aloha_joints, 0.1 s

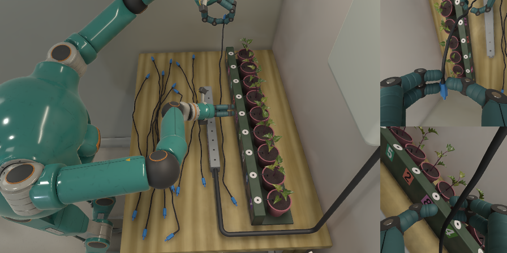R joints 119 26 -97 94 -161 64 -29, 630 148 134, 87 34 -37, 50 -58 64, 17, tips 0 -17 130, 12 16 131, -12 16 131. L joints 116 73 -42 85 80 -103 19, 610 297 400, 55 -4 -83, -79 28 -54, 5, tips 0 12 129, 12 -10 130, -12 -11 132. Torso joints 401. Base. Camera 462 -614 1009, 2 62 -78, 100 -4 -1
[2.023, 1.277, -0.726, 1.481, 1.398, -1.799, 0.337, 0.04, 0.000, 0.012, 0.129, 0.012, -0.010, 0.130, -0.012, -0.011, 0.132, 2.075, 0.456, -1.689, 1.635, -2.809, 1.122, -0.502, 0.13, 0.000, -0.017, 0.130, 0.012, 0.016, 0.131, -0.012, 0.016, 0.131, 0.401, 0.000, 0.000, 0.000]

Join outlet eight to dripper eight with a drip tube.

[2.022, 1.277, -0.726, 1.480, 1.398, -1.799, 0.336, 0.00, 0.000, 0.008, 0.127, 0.012, -0.007, 0.129, -0.012, -0.006, 0.129, 2.075, 0.458, -1.689, 1.638, -2.809, 1.122, -0.501, 0.13, 0.000, -0.022, 0.129, 0.012, 0.015, 0.130, -0.012, 0.015, 0.130, 0.401, 0.000, 0.000, 0.000]
